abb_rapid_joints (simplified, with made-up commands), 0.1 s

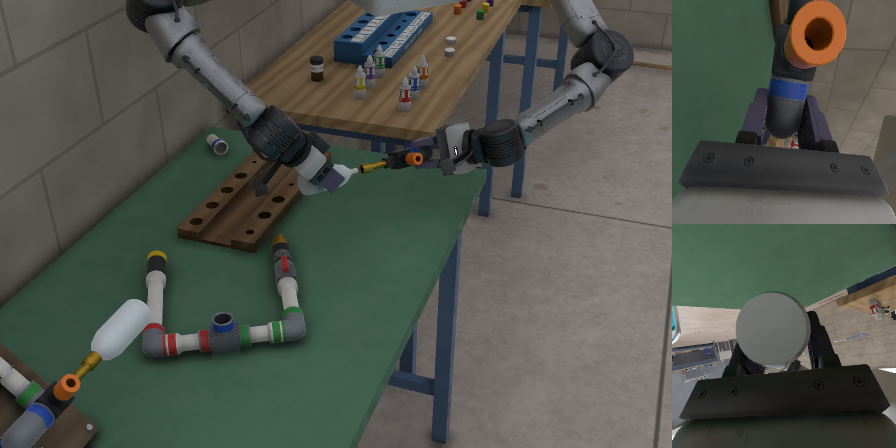R joints 66 84 -106 111 124 -51 87, 305 -370 948, -15 65 -74, -99 -10 11, 44. L joints 49 9 -91 84 125 -60 -17, 280 -144 927, -73 -60 -32, -40 0 92, 34. Torso joints 452. Base. Camera 1591 -951 1730, -77 36 -53, 44 90 -3
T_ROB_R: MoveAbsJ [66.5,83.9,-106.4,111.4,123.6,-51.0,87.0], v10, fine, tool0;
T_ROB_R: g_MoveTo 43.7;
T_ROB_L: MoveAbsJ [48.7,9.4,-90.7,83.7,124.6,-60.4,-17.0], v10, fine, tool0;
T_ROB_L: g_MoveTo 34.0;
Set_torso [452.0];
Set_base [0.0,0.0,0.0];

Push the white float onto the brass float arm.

T_ROB_R: MoveAbsJ [66.1,83.5,-106.6,111.7,123.2,-50.2,87.4], v30, fine, tool0;
T_ROB_R: g_MoveTo 33.7;
T_ROB_L: MoveAbsJ [48.7,9.4,-90.6,83.7,124.7,-60.5,-17.1], v10, fine, tool0;
T_ROB_L: g_MoveTo 0.0;
